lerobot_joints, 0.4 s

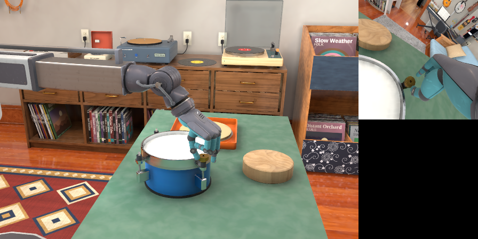R joints 35 91 253 -1 -55 1, 749 -471 144, -1 1 -100, 81 -59 -1, 13, tips 13 24 122, 15 69 123, 6 36 86, -9 31 78, -19 32 70. Torso joints 609. Base. Camera 449 -1343 592, 24 91 -35, 97 -25 0
{"j1.pos": 34.9, "j2.pos": 91.1, "j3.pos": 253.5, "j4.pos": -0.7, "j5.pos": -54.8, "j6.pos": 1.3, "grip.pos": 14, "thumb_x.pos": 13.2, "thumb_y.pos": 24.3, "thumb_z.pos": 121.8, "index_x.pos": 14.8, "index_y.pos": 69.0, "index_z.pos": 123.0, "middle_x.pos": 6.4, "middle_y.pos": 35.8, "middle_z.pos": 86.4, "ring_x.pos": -9.2, "ring_y.pos": 31.4, "ring_z.pos": 78.1, "little_x.pos": -18.7, "little_y.pos": 32.2, "little_z.pos": 70.5, "t1.pos": 608.8, "forward.pos": 0.0, "left.pos": 0.0, "turn_left.pos": 0.0}

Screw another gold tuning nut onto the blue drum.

{"j1.pos": 32.2, "j2.pos": 91.1, "j3.pos": 246.5, "j4.pos": -2.7, "j5.pos": -54.7, "j6.pos": 4.8, "grip.pos": 13, "thumb_x.pos": 16.7, "thumb_y.pos": 26.2, "thumb_z.pos": 122.4, "index_x.pos": 14.8, "index_y.pos": 70.0, "index_z.pos": 123.0, "middle_x.pos": 6.3, "middle_y.pos": 35.8, "middle_z.pos": 85.7, "ring_x.pos": -9.3, "ring_y.pos": 31.2, "ring_z.pos": 77.5, "little_x.pos": -17.8, "little_y.pos": 31.9, "little_z.pos": 70.7, "t1.pos": 608.7, "forward.pos": 0.0, "left.pos": -0.2, "turn_left.pos": 0.0}
